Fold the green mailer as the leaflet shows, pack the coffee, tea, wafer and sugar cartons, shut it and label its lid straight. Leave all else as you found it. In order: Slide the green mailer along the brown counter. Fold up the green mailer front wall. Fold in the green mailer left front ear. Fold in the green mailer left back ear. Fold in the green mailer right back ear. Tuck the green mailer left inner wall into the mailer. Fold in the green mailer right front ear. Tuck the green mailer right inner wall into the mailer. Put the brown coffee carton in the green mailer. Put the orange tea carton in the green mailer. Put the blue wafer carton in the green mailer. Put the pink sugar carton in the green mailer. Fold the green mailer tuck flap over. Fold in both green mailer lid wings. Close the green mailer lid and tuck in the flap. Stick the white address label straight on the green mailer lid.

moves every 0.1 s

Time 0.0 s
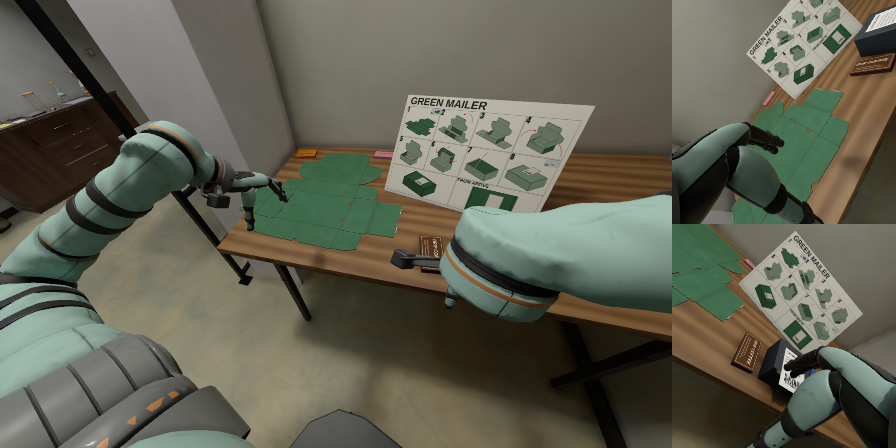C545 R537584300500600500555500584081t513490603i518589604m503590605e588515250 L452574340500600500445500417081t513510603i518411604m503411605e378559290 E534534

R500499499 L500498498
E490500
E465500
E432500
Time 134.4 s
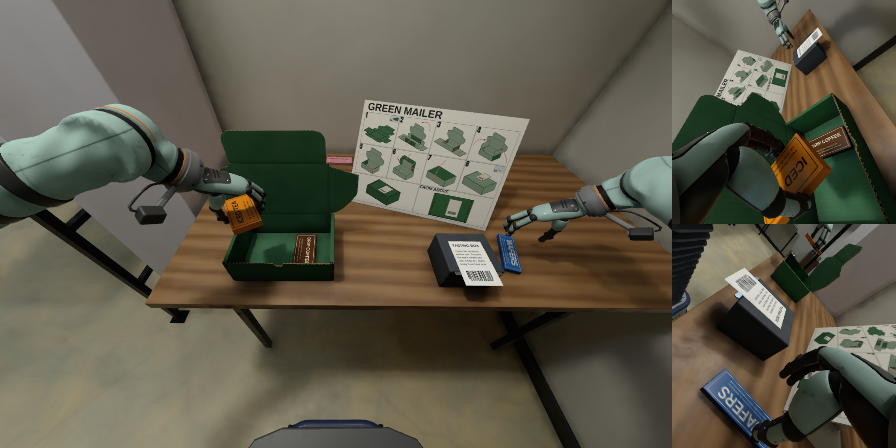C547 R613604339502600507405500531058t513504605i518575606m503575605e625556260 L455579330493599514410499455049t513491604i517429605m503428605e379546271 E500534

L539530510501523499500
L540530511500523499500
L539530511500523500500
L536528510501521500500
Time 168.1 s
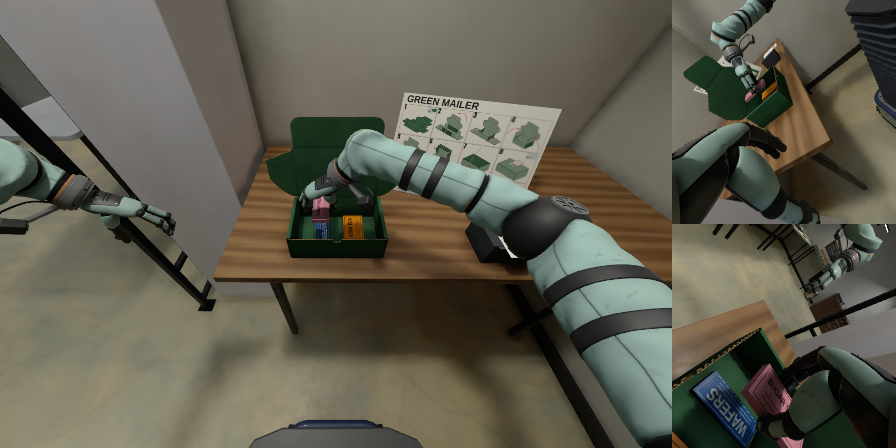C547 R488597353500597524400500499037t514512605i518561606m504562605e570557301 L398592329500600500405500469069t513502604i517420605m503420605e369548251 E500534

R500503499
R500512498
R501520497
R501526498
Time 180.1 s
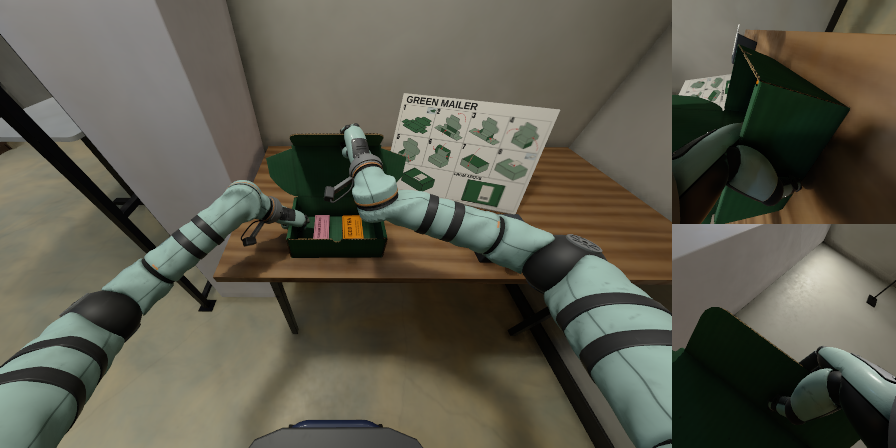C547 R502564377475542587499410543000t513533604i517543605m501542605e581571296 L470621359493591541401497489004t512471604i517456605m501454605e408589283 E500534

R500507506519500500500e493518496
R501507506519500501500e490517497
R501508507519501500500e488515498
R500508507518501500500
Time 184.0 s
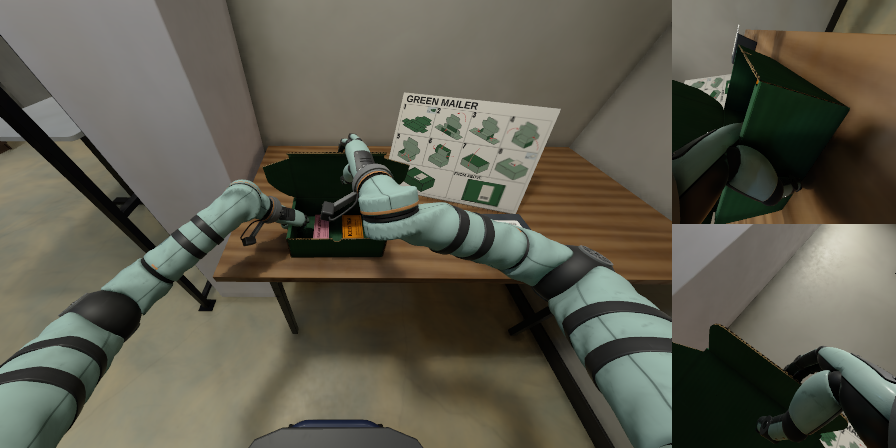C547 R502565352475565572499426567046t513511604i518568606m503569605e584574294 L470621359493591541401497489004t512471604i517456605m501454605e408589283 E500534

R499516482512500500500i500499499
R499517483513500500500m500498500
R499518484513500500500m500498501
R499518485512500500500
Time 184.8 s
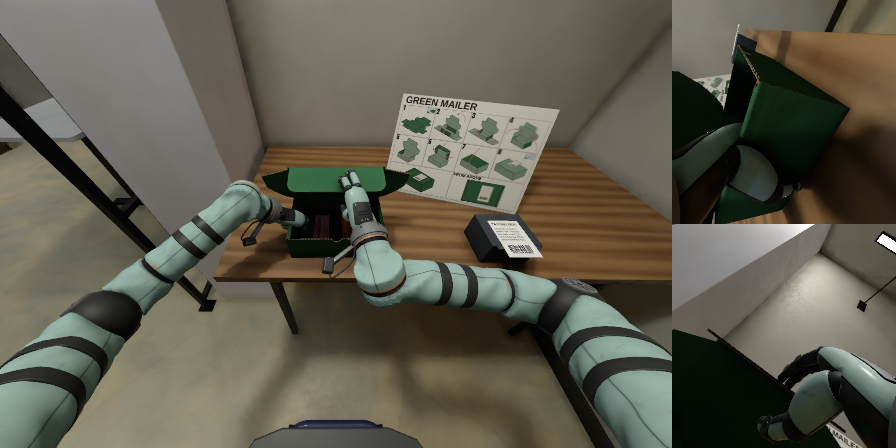C547 R502578346475546585499412547046t513511604i518567605m504570606e587586287 L470621360493591541401497488004t512471604i517456605m501454605e408589283 E500534

R499508523494500500500
R499507524494500500500i500500501m500494499
R500508524494500500500m500493499
R500505522493500500500i500501500e497489507
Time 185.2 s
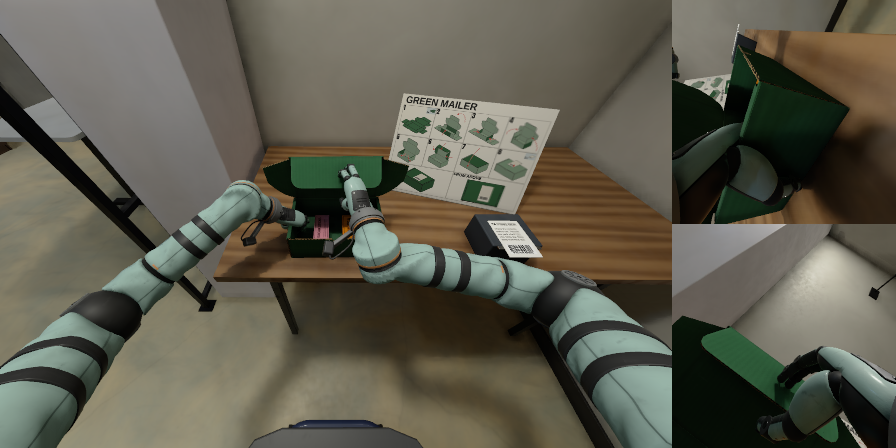C547 R502580355475552581500416554045t513511604i518567606m504569605e586584289 L470621360493591541401497488004t512471604i517456605m501454605e408589283 E500534

R500493511490500500500m500493500e499485509
R500480499487500499500e500483508
R499473495487500499500m499497500e498483508
R499471497489500500500e496481509
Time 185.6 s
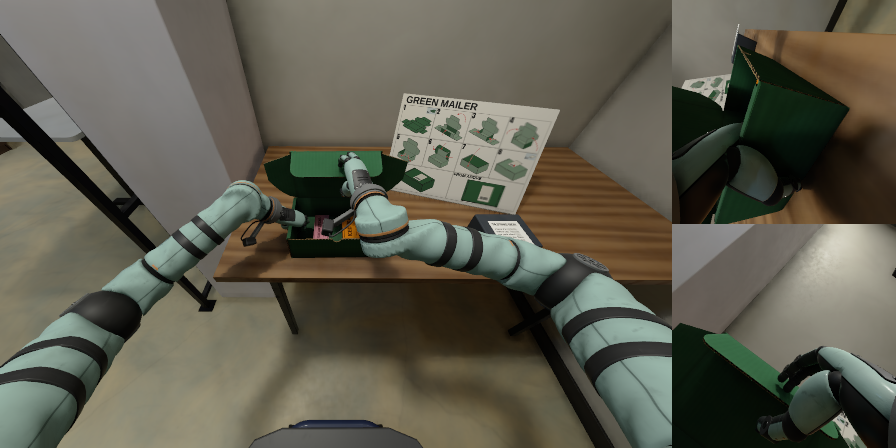C547 R502572355475566571499426568043t513511604i518568605m503563605e585577293 L470621359492591541401497488004t512471604i517456605m501454605e408589283 E500534

R499472500490500500500m499501499
R499473502492500500500m500502500
R500483502m500503500
R500494501499500500500m501503500
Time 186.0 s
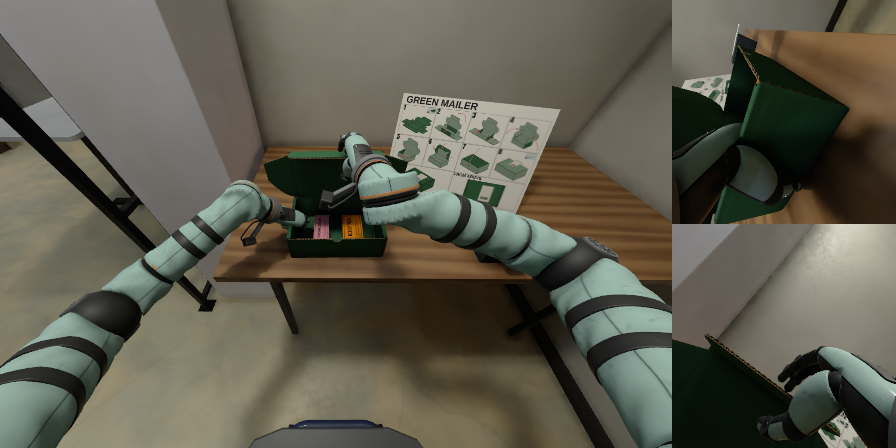C547 R502564355475572565499433574044t513511604i518568605m503565605e584570295 L470621359493591541401497488004t512471604i517456605m501454605e408589283 E500534

R500498500m500503500
hold
L500499500500500500500
hold
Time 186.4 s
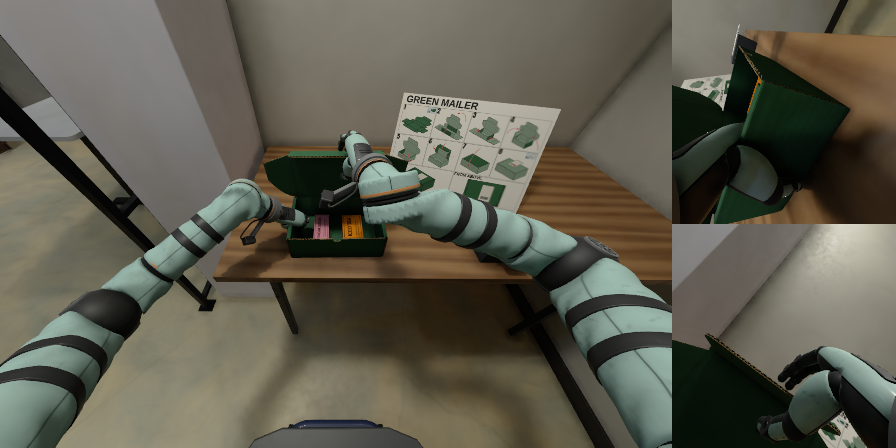C547 R502564355475572565499433574045t513511604i518568605m503568605e584570295 L470620359493591540401497489004t512472604i517456605m501454605e408589283 E500534

hold
hold
L500498498500500500500
hold
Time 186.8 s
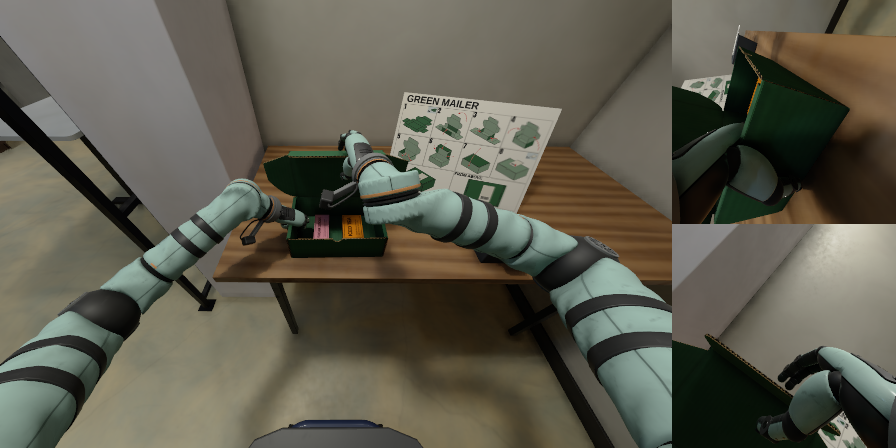C547 R502563354475572565499433574045t513511604i518568605m503568605e584570295 L470620358493591540401497489004t512472604i517456605m501455605e408589282 E500534

hold
hold
R500498496499500500500t500501500i500499500 Lt504473488i499518491
R501490481495500500500t500505500i500495500m500495500 L499502500502499500500t502486495i500509496m502505498
R504482469491499501500 L499506500504499501500t500501500i500499500m500500501
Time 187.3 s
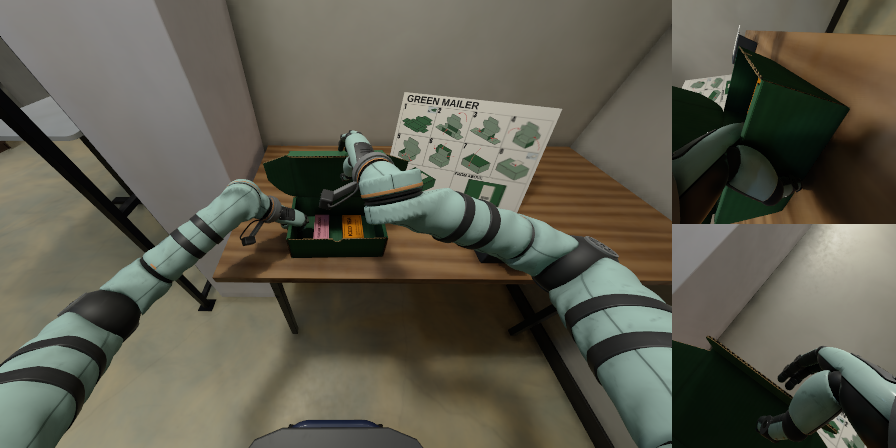C547 R502562351475574563499435576043t513512604i518567605m503567605e584570295 L470620358493591541401498489004t512472604i517456605m501455605e408589282 E500534

R514486479488498503500t500505500i500495500 L498505500m500499500
R524493499487497506500i500498500m501500500 L498502500t500501500i499498500m499498500
R531498513487496508500t500512498i500492499m500497499e532491488 L499496499499498499500t500502500i500498500m499498499
R535499519488496509500t500501500i500499500m500500501 L499487498497496498500t500503500i500497500m499497499
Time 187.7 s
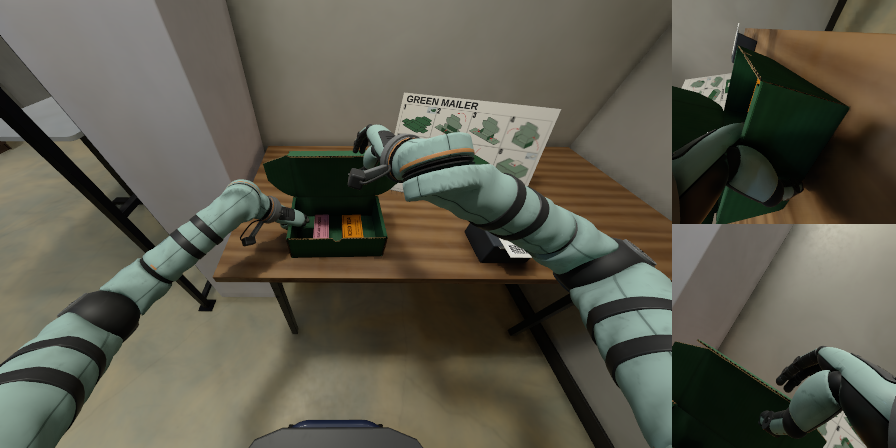C547 R511559348466582547500450587032t513518604i518561605m504563605e592567292 L470620359492591541401497487009t512474604i517453605m501451606e407589282 E500534

R535499519488495509500t501511498i500492499m500495499 L498472495494493495500t500509500i500489500m500489499
R535499518489495509500t500496501i500503501m500500501 L497461492491490493500t500513500i500486500m502485499
R532499516490496509500 L497462492489490492500t500508500m503485499
R527500515491497508500 L496466494489490492500t500503500m503494500
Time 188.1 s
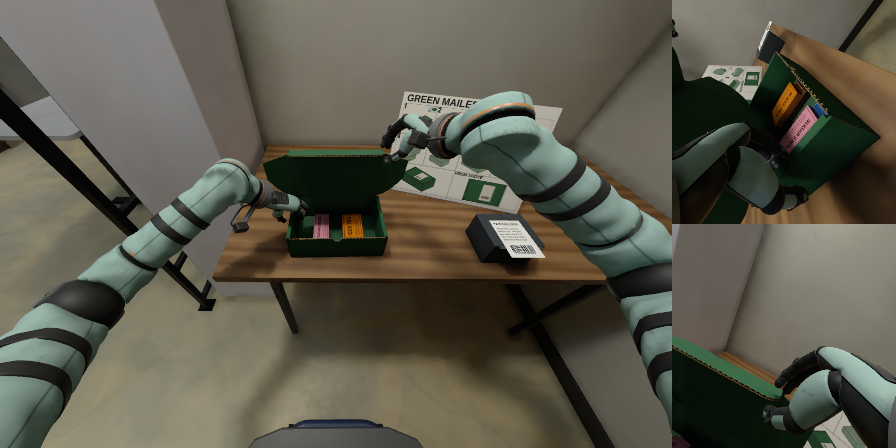C547 R526559356452582529499466594028t513520604i518559605m503561605e603564285 L469606356497596528403504474033t512484604i517440605m502438605e404582284 E500534

R522501513493498506500i500502500 L492473498490489491500t500499500m502500500
R519503511494498505500 L488478500490487489500
R517504509495499505500 L485482501491486489500
R515503508496499505500 L484484502492486489500
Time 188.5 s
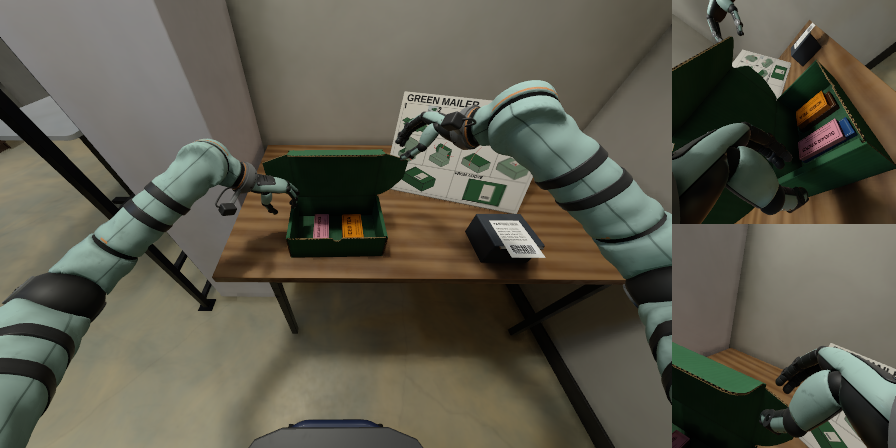C547 R534560361444580520499475597032t513518604i518561605m503562605e607564282 L464596355508599514412513455033t512484604i517438605m504438605e399577283 E500534

R513504507496499505500 L485486503492486489500
R512504507496500505500 L485487503493486489500
R511504507496500504500 L485487502493486489500
R511504506497499504500 L485486502493486489500
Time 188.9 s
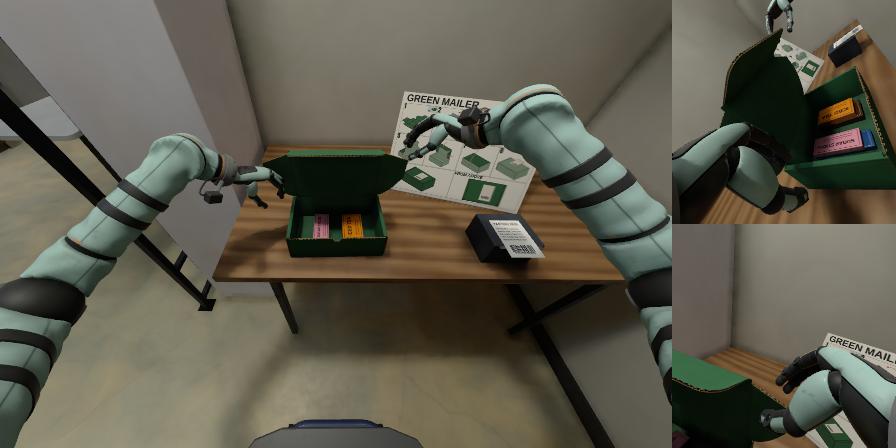C547 R540562365438577514499482598032t513518604i518561605m503562605e607565281 L458590356522597506426521436033t512483604i517438605m504438605e395576280 E500534

R511503505497499504500 L485487502493486490500
R511503505497500504500 L484487502493486490500
R511503506496500504500 L485488502493487489500
R511504506496499504500 L485487502493487489500
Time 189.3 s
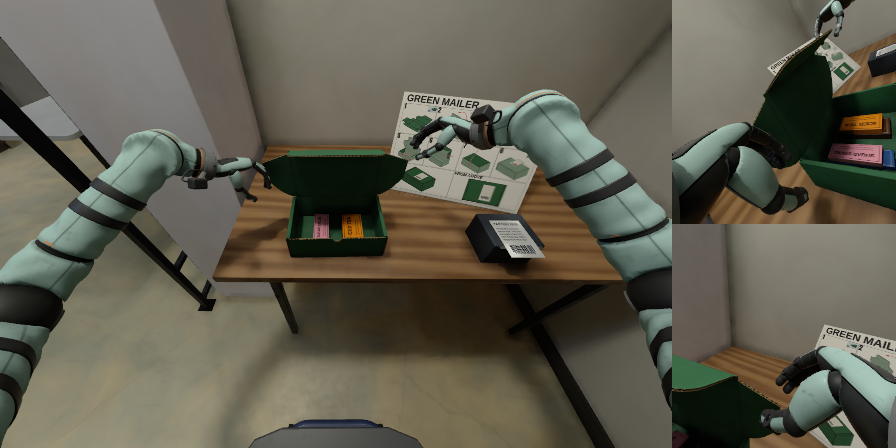C547 R545564368433573509499487599032t513518604i518561605m503562605e607566281 L452585358537593502445523420033t512483604i517438605m504438605e390574277 E500534

R510504506497499504500 L486488503493486490500
R509504505498500504500 L488488503493486489500
R507504503498501503500 L492487504493487489500
R505504502499501503500 L494487506494487489500
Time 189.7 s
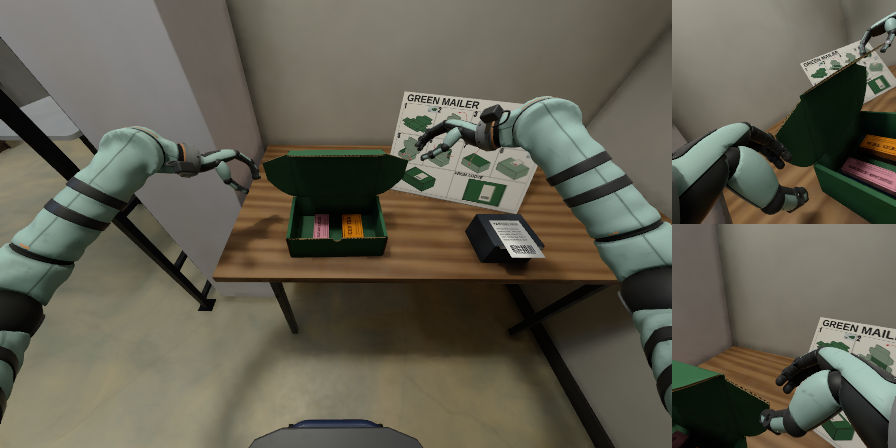C547 R548566370429570506499491600032t513518604i518561605m503562605e607568281 L447580359552586501467521408033t512483604i517438605m504438605e387573275 E500534

R502504501500501503500 L497488508494487488500
R500505500500502503500 L500489509494487487500
R498505499501502503500 L503489510495487487500
R497504499501502503500 L505489510496487488500
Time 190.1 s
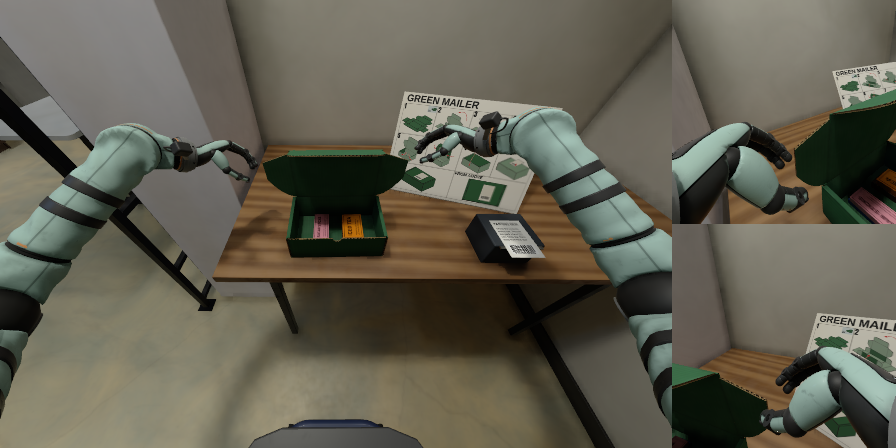C547 R548569371426566508502491600032t513518604i518561605m503562605e607571280 L447575364567574505490516402033t512483604i517438605m504438605e387572275 E500534

R497505498501502503500 L506489510496487488500
R497504498502502503500 L505489510496488488500
R498502498 L503493506497492492500
R499500498500501500500
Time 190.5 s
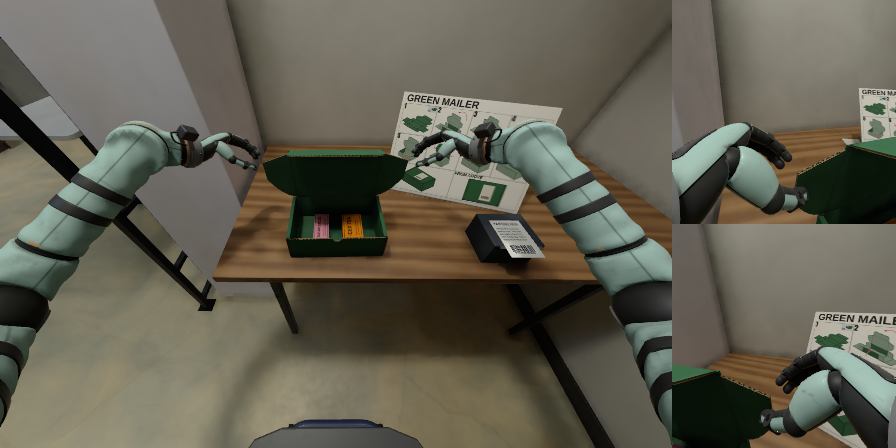C547 R547571371423563511505489599032t513518604i518561605m503562605e607573279 L450571369576563513508510401033t512483604i517438605m504438605e388572276 E500534

hold
R500498499
hold
R500498499
hold
R500497498
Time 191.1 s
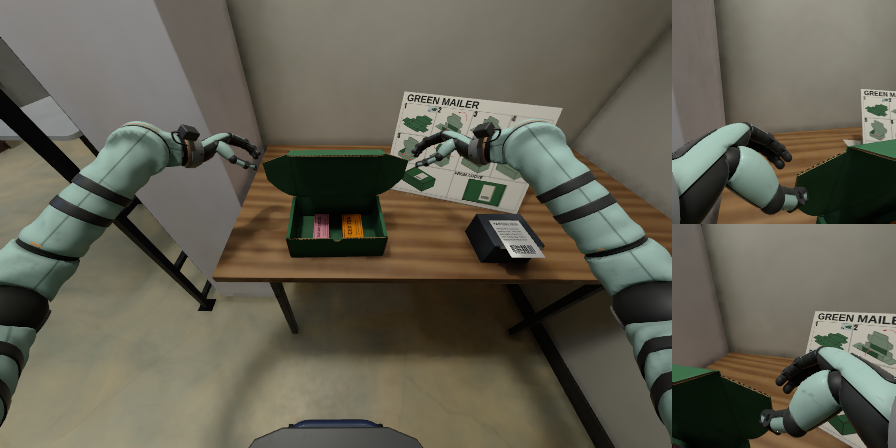C547 R547571371424564511505489599032t513518604i518561605m503562605e607573279 L450571369576563513509510401033t512483604i517438605m504438605e389573276 E500534

hold
hold
hold
R492505501t500505500i500495500m500495500 L508504500t500495500i500505500m500504500e509507505
R484511503499500500500 L515511502499500500500
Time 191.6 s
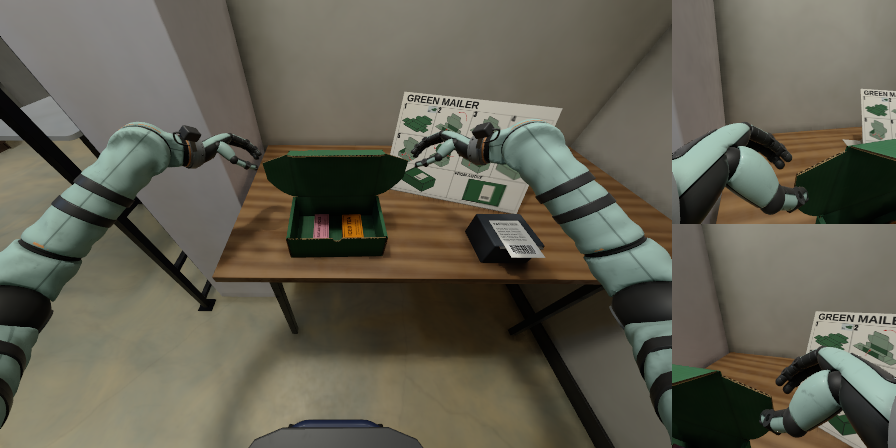C547 R546572371424564511505489599030t513518604i518561605m503561605e606574279 L451572369576563513508510401032t512483604i517439605m504438605e390574277 E500534

R482514504i500495500m500494500 L517514504i500505500m500504500
R482514504499499500500t500504500i500495500m500494500 L518514504499499500500t500496500i500505500m500504500
R481513503499499500500t500504500i500495500m500494500 L518513502t500497500i500505500m500504500
R483512502499500500500i500495500m500494500 L516511502499500500500t500497500i500505500m500504500
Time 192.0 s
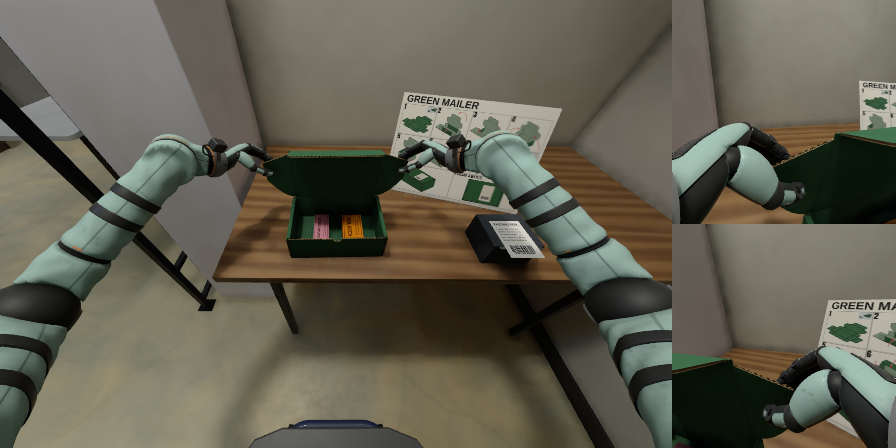C547 R538579373423564509504492600018t513524604i518554605m503554606e601577282 L459579371576563513509509401020t513477604i517445605m504444605e394577279 E500534

R490506501t500503500i500494500m500494500 L510506501t500497500i500506500m500504500
R496501500t499504500i500495500m500494500 L504501499t500496500i500506500m500504500
Ri500494500m500494500 Li500506500m500504500
R500498498t500504500i500494500m500494500 Lt500496500i500506499m500504500
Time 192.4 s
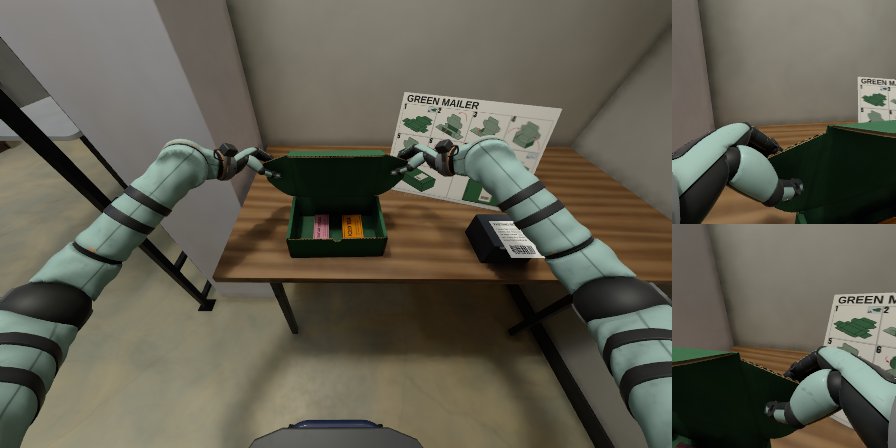C547 R535581374424564509505492600007t513528604i518548606m503547606e599578283 L461581371576564512509508401011t513474604i517452606m504448605e396578280 E500534

Rt500504500i500494500m500495499 Lt500496500i500506499m500504500
R500498498500501500500t500504500 L500498499500498500500t500496500i500505500m500504500
R500499497500507501500t500501500 L500498497500492500500t500496500m500504500
R500499496500515501500t502515494i499489495m501494497 L500499495500486499500t500496500i500499500m500504500
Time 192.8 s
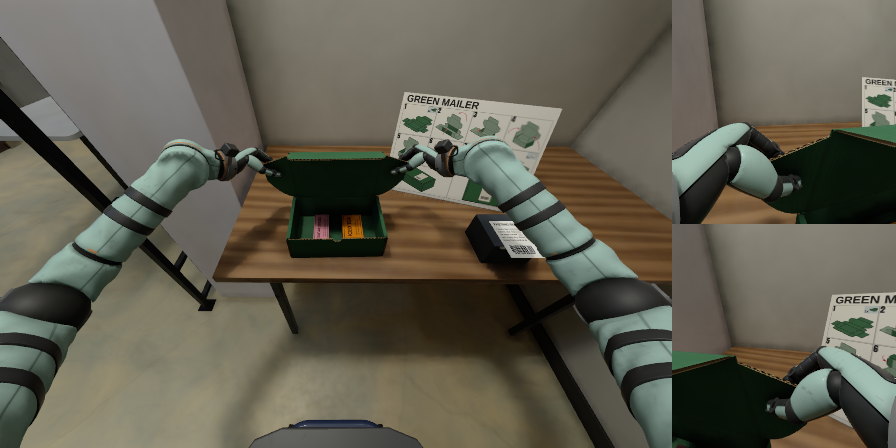C547 R535581373424563512509492599001t513530605i518543606m503544606e600578282 L461581371576564516514508401003t513470604i517457606m504453605e396579280 E500534

R499499495500518501500t504529485i498480489m501489494 L501499495500482499500t500501500m500504500
R499499495500519502500t506538476i497475484m501485491 L501499495500481499500t500499499i500501499m500501500
R499499495500519502500i497477485 L502499495500481499500t502484494i499513495m500505497
R498498494500518501500i497476485m501483490 L502499495500482498500t504469484i498522489m500509494
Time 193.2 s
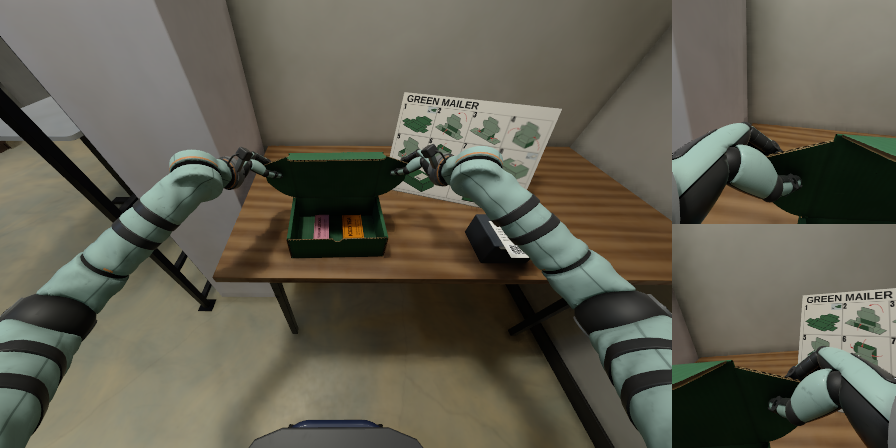C547 R535581373429562533537493593000t511533604i518540605m504544606e600582280 L461581370569562536541507409001t513469604i517458605m504454605e397583278 E500534

R498499494500518501500 L502499494500481498500t506462476i497527484m501514492
R497499493500519502500 L502499493500481499500i498526484
R497499492500519502500 L503499492500481499500m502514492
R496499492500518501500 L504499492500482499500
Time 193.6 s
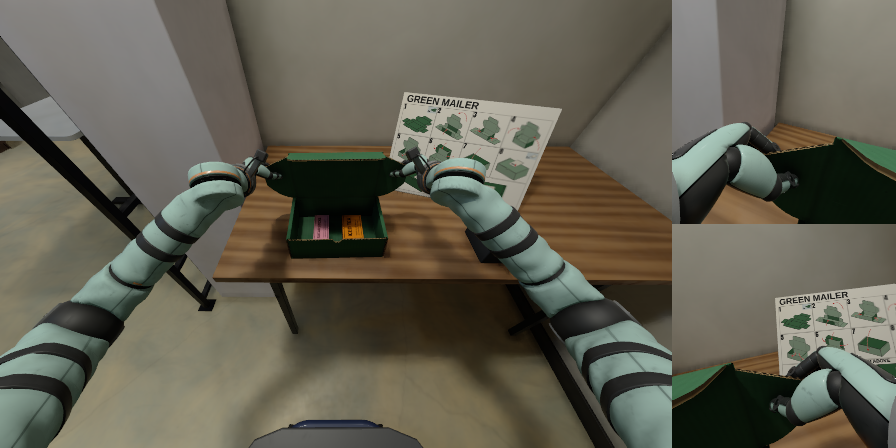C547 R535581370439560552561494579000t510533603i518540605m503545606e594588280 L462581368559560554565506424000t510467603i518459605m502454605e404590279 E500534

R494500491500518501500 L507500491500482499500m502514491
R491500489500518501500t510535478m502481488 L510500489500482499500
R487500488500516501500 L513500488500484500500
R482499488499513501500 L518499488500487500500t509466478m500515491
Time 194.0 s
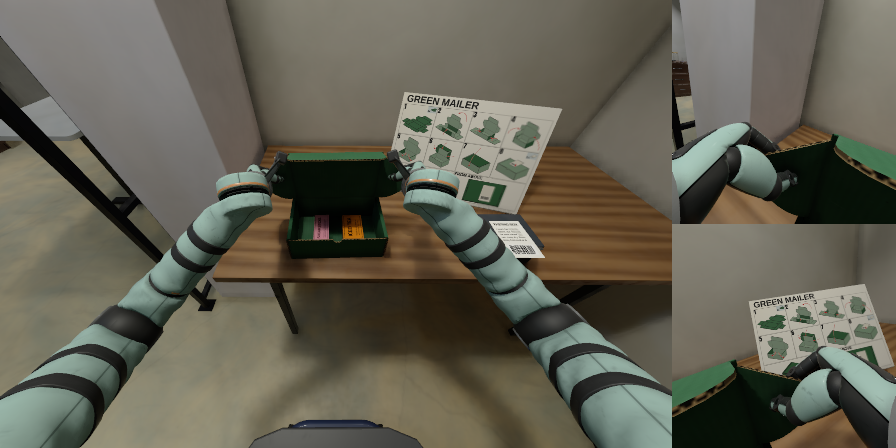C547 R533581367454559566580495560000t511534603i518541605m503544606e583595282 L464582365543559568582505444000t511465603i518458605m505454605e416596280 E500534

R479499490499509501500t508534478i497474483e470507506 L522499491500491500500i497528482
R478499493500506501500m501485491e476503506 L522499494500495500500e534509502
R484500496 L516500497500498500500t506466478i497530481m501511494
L510500498t504465477i497529482m501509495
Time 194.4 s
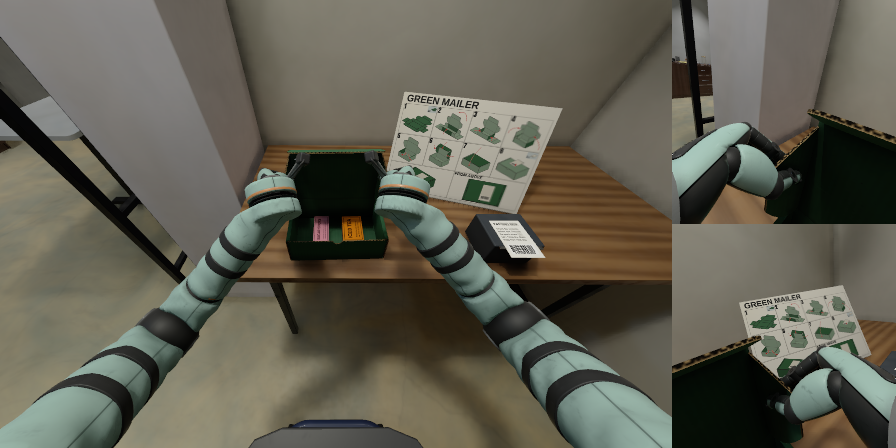C547 R527581364462558572586495550000t516533604i517544606m504541605e573598283 L469581362535559573588505454000t516466603i517455606m503458603e428601281 E500534

hold
hold
R496499499498492500500t501528485i498477488m501490494 L502500501499508500500t502472485i498524488m501507496
R499498499497486498500t500510496i499492497m500496498 L498499502499514500500t500490496i499509497m500503499
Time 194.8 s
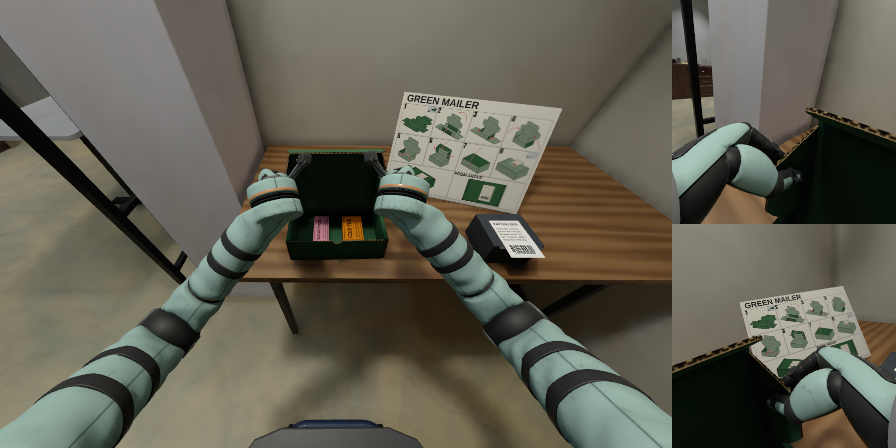C547 R528581364461559570585495552000t516533604i517544606m503541605e574597283 L469582363536559572587506452000t516466603i518455606m503458603e427600281 E500534

R501498499497484498500t500499500i500501500m500501500 L496499502499516500500t500501500i500499500m500499500
R503498498497484498500t501499500i500501500 L494499502499516500500t500501500i500499500
R505498499497485497500t500498500i500501500m500503500 L492499503499516501500t500502500i500498500m500498500
R506498500497485497500t500498500i500501500m500503500 L490498502500515501500t500502500i500498500m500497500e468487496
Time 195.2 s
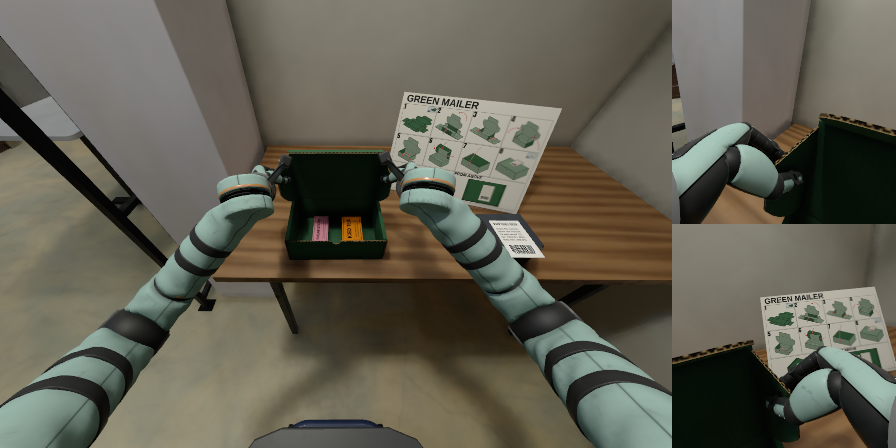C547 R529581364450564558572494569002t516531604i517547606m503543605e584594282 L467581364551560562575506434001t516468604i517452607m503456603e415597279 E500534

R505497501496485495500t499494500i500507499m500507500 L487493498500513500500t499506500i500493499m499493500
R505497501495485493500t498489500i500513498m500513500e519482502 L484488493500511501500t498511501i500488499m500486501
R505496501496486493500t498485500i501520496m500517500 L483485491500509501500t498516501i500485499m500482501
R505496500497488494500t498482500i500518499m500519500 L483485491500509501500t498519500i500483499m501481501
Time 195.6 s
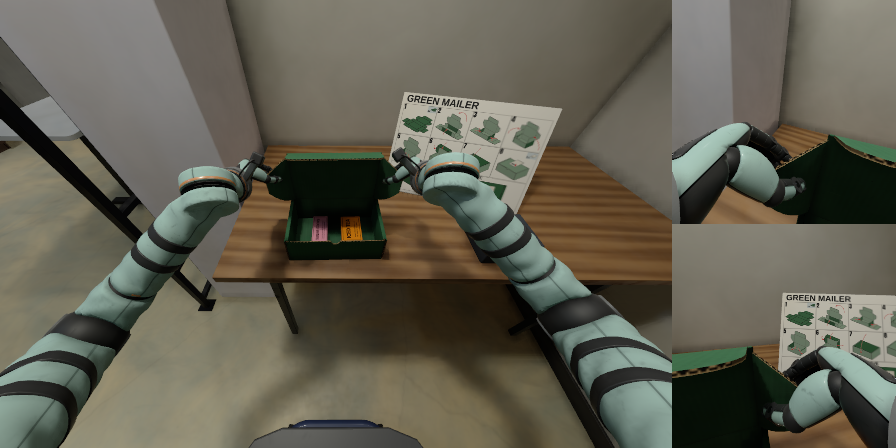C547 R531581364445572542554492584022t515522604i517558605m503555605e592587283 L461578362559561553562507422022t514477605i517442606m502444604e403592276 E500534

R504497500497490495500t498485500i500513500m500516500 L487488494500509502500t498520500i500483500m501482501
R503497501497492495500t499492500 L492491498500508503500t499520500i500482500m501482501
R503498501497492496500i500502501 L494493501500509506500t500519499i500485500m500482500
R503498500498492496500 L495494503500512509500t500512500i500488500
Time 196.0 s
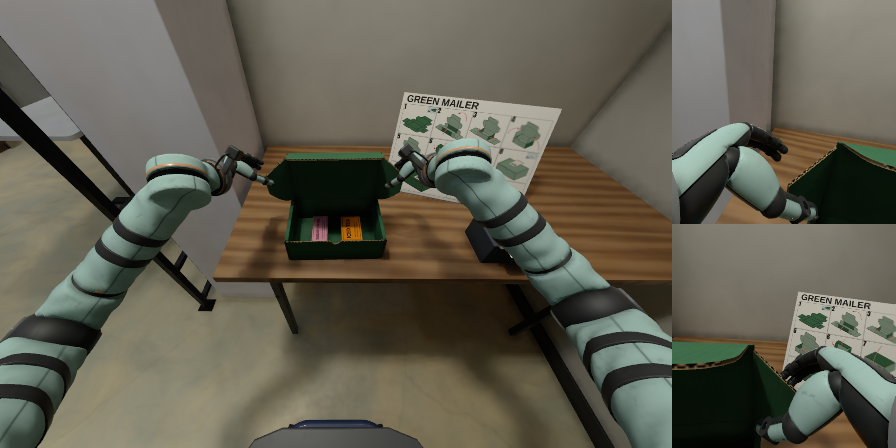C547 R533581365445578531542493591050t513508604i517571605m503570605e595583283 L456574361563564545551510415067t513501605i517421606m503421606e396587275 E500534

R503497499498493496500 L497495505501516512500
R504497498498493497500 L497496506501517514500
R504497498499493498500 L498496507501516514500
R503497498499494498500 L499496507501515513500
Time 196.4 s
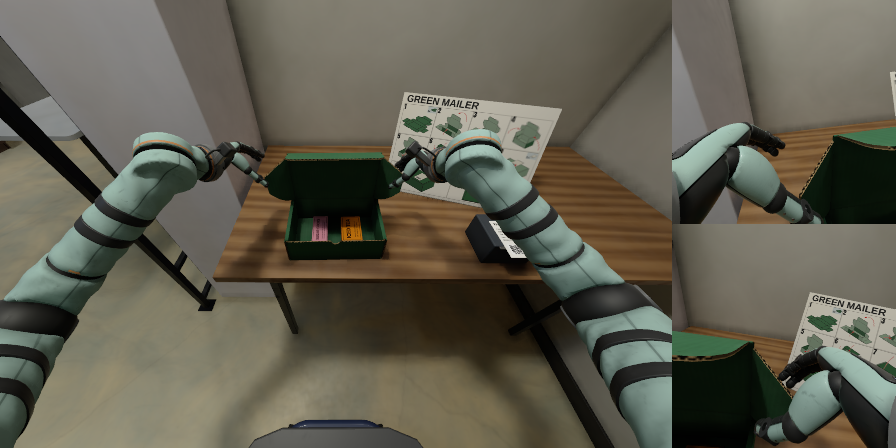C547 R534580364446581523531493595050t513508604i517571605m503571605e597580284 L455574363558576531526519405080t513507604i517414605m503415605e392579277 E500534

R503498498499495498500 L500497506501515512500
R502498498499496498500 L501497505502514511500
R502498498499496498500 L502497505503514510500
R502498499499496499500 L503497505503514510500
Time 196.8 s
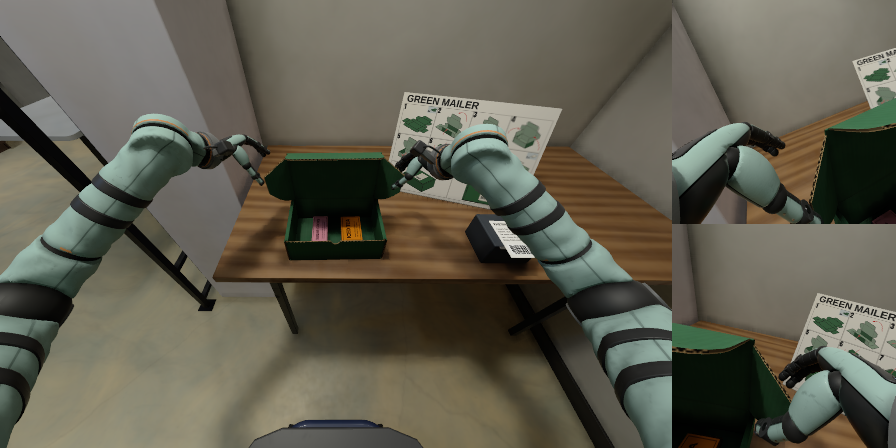C547 R535580364447583518524494597050t513508604i517571605m503571605e598579284 L455573366549584521501524403080t513507604i517414605m503415605e393574280 E500534

R502497499499495499500 L504498504504514509500
R503497498499495498500 L504498503505515508500
R503498498499496498500 L505498503505515508500
R502498498499496499500 L506498503506515507500
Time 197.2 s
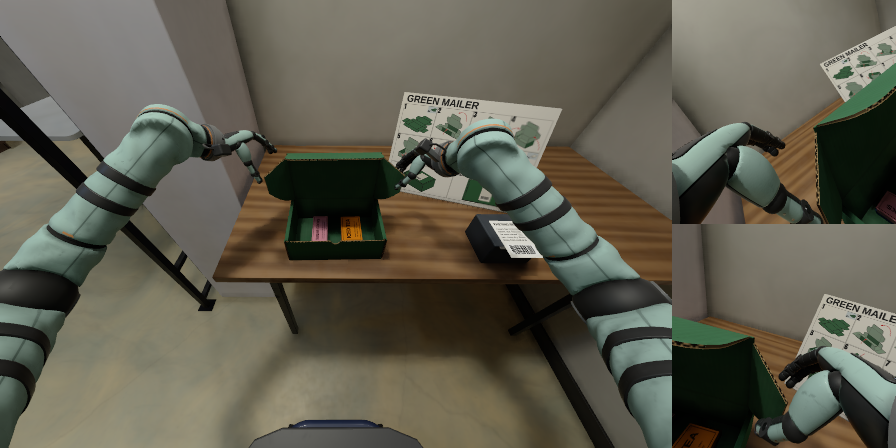C547 R536580363448584513517495598050t513508604i517571605m503571605e599577284 L457573368542589516476528407080t513507604i517414605m503415605e395572283 E500534

R502497498499495498500 L506498503506515506500
R503497498499495498500 L507498502507516506500
R503498498499496498500 L508499502507516506500
R502498498499496499500 L508499502507516505500
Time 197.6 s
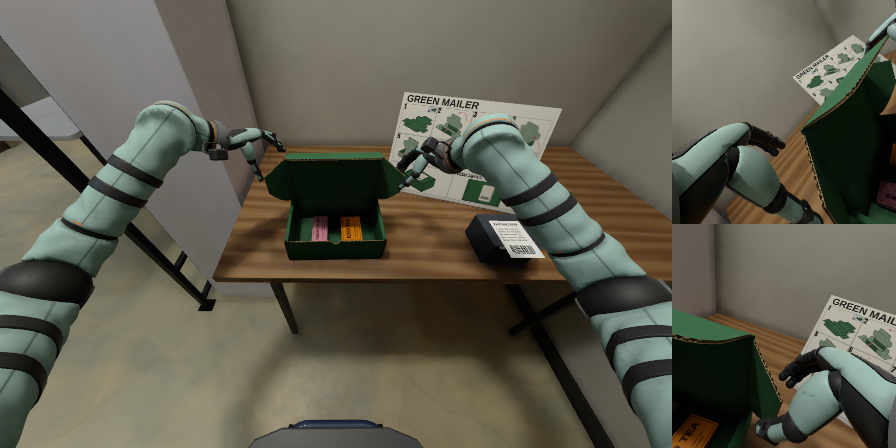C547 R537579363450586508510496599050t513508604i517571605m503571605e600576284 L460574370537591516452533419080t513507604i517414605m503415605e399571286 E500534

R502498498498495499500 L508499501507516504500
R502498499499495498500 L509499501508516504500
R502497499499496498500 L509499501508516504500
R502497498499496498500 L509499501508516504500
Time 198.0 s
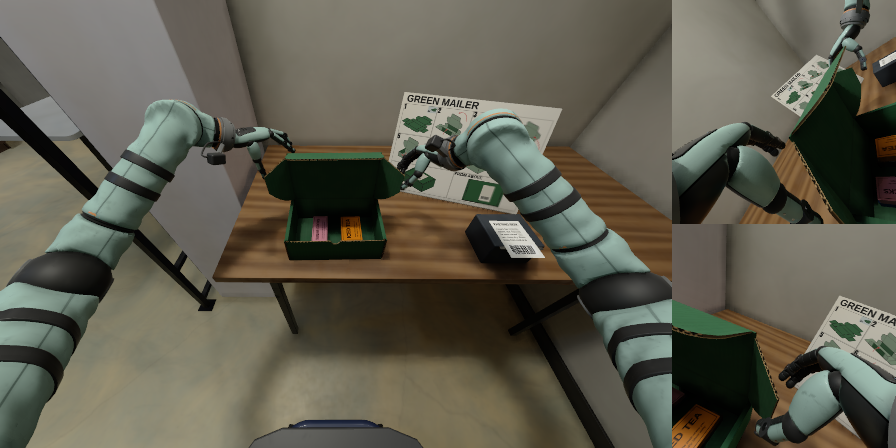C547 R538579363451587503503498600050t513508604i517571605m503571605e600574284 L463574371535592517432538438080t513507604i517414605m503415605e404571289 E500534

R502498498499495498500 L509499501508516504500
R502498498499496499500 L508499501507515504500
L505498500504509502500
R501498499500499500500
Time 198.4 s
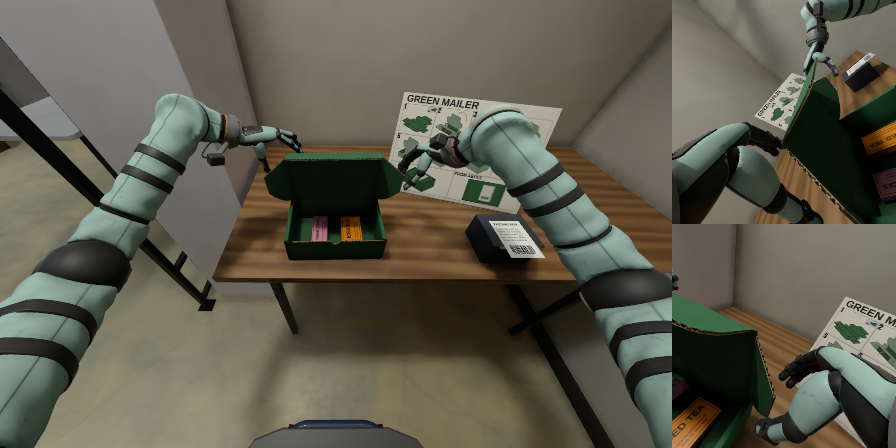C547 R539579362453588499498500600050t513508604i517571605m503571605e600573285 L466574372534592519419539457080t513507604i517414605m503415605e409570292 E500534

hold
L499498498500500500500
hold
R499499497 L500499498500499500500
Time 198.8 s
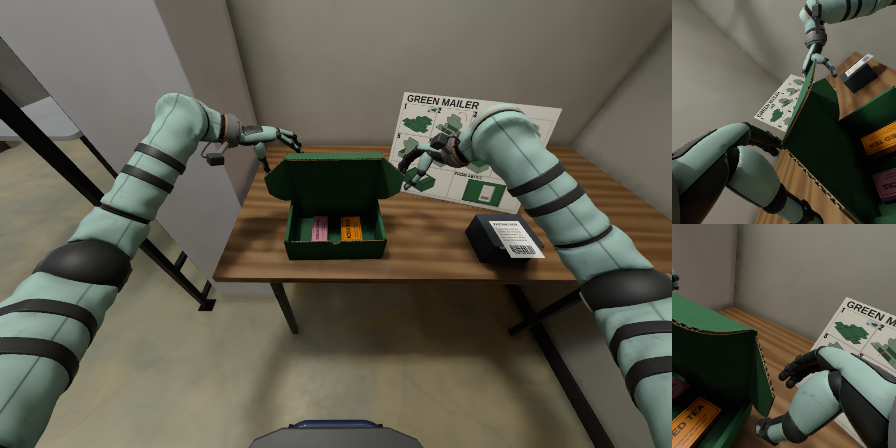C547 R539579362453588499497500600050t513508604i517571605m503571605e600573285 L466574372535592519419539457080t513507604i517414605m503415605e410570292 E500534

R496500491501497500500 L502499492500494500500
R494500485503495499500 L503499485501488499500
R492499483503496500500 L505500483501485498500
R491499484501497500500 L507500486501483498500
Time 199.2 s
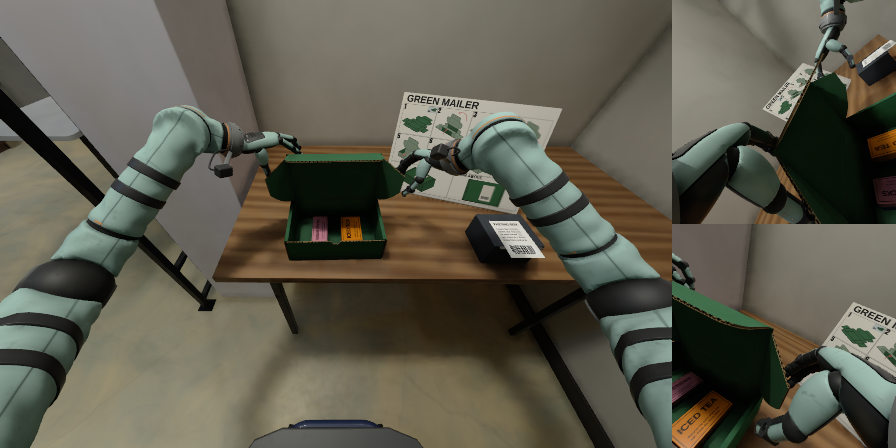C547 R536580357453588499492497600050t513508604i517571605m503571605e602575283 L468575367532591526429541443080t512507604i517414605m503415605e404574287 E500534

R489500486 L510499490501483499500
R487500488 L512499492501485499500
R485500489i501500500 L515499493501489498500
R484500489 L517500493502493498500
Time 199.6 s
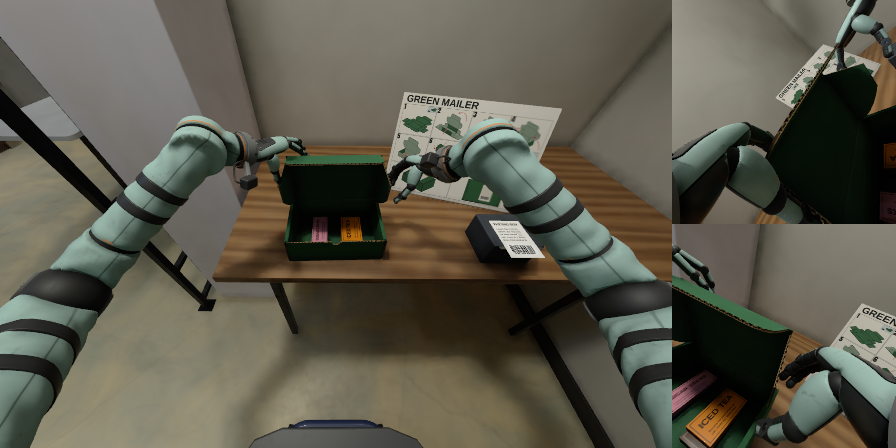C547 R530580352454589499491497600050t513508604i517572605m503571605e601576282 L474575364528590533442543431081t511508604i517414605m503415605e402577285 E500534

R485501489i501499500 L516501492502499498500
R487502490 L513502490503505498500t502498501
R492505488i501498500 L509505486504510496500t503498501
R497507486 L504508483505512495500
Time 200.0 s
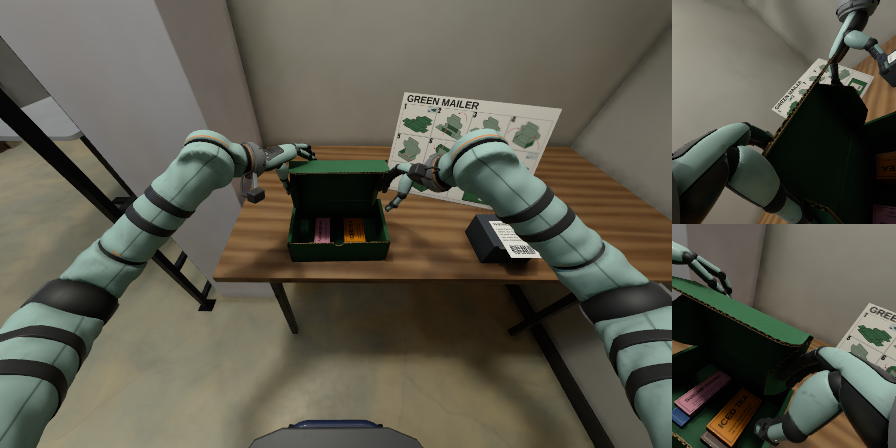C547 R526583347454589499491497600050t513508604i517570605m503571605e601577282 L479577359535587535439550438081t511508604i517414605m503415605e403580284 E500534

R500508486i502499500 L501510482506512494500t504497501
R501510487 L500511483505511494500
R502511488i501501500 L498512484504512494500i501501500
R503511488 L497514486504512494500e499518486
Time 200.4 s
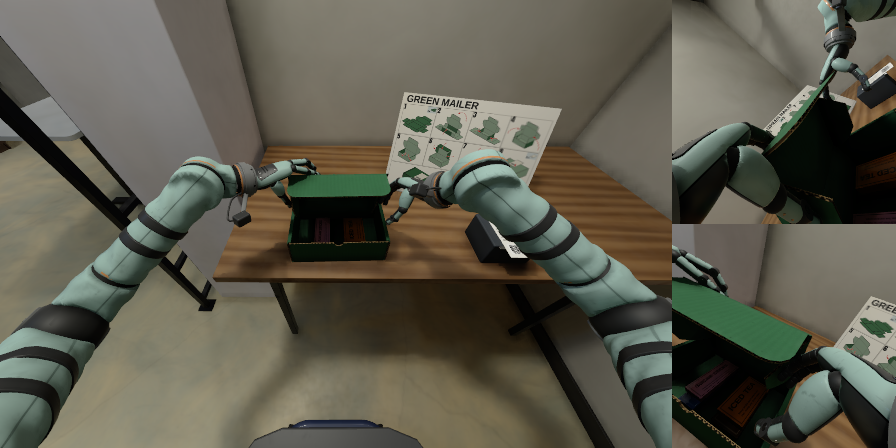C547 R527588342453588499491497600049t513508604i518569605m503571605e604580279 L479581353548581534434559454080t512506604i517413605m503415605e399587277 E500534

R503512488500500500500 L496515487503512495500e501519487
R504513489i500502500 L496515487503513495500i501502501e503516489
R504514491 L496516488502514495500
R503513492 L497515490502513496500t502499500
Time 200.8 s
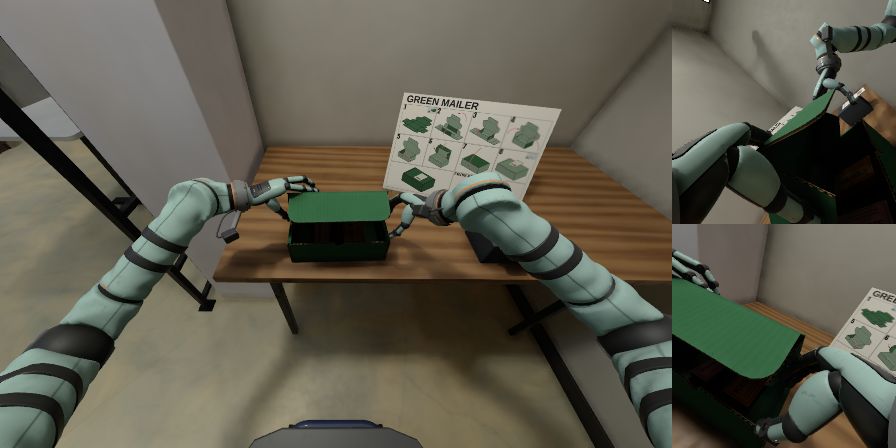C547 R528594338453588499491497600050t513508604i518570605m503571605e606584274 L478588347560576527431565469081t513506605i518412604m503415605e399594272 E500534

R501508494 L498509494501508498500i500505501
L499503497500503499500
Lt501500500i500505501
Li500505501
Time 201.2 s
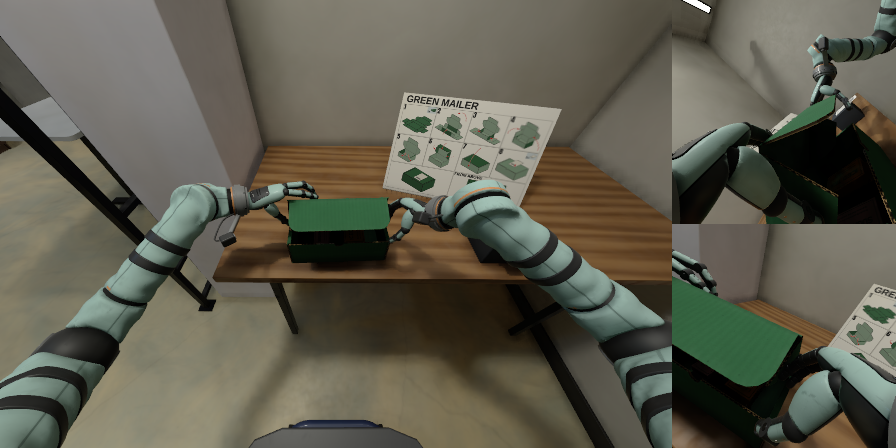C547 R529596337453588499491497600050t513508604i518571605m503571605e607586272 L477590346562575524430566473080t514507604i518413605m503415605e400596271 E500534

R501497500501500500500 L499499499501501499500i500505502
R508489503505503497500 L498501501502504496500i500505502
R514481506509506493500i501501501 L497503502502507493500t500499500
R515478507511507491500 L497504502503507491500t499498500i500506502
